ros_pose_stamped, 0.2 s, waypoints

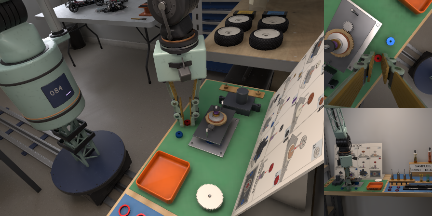R 764 32 28, 0 0 -100, -89 -45 0, 19. Camera 998 -371 475, -48 60 -65, 84 51 -15
pose: {position: {x: 0.7639, y: 0.0322, z: 0.0282}, orientation: {x: -0.851, y: 0.525, z: 0.000, w: 0.002}}
gripper: {position: 0.0192}

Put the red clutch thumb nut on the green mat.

gripper: {position: 0.0292}
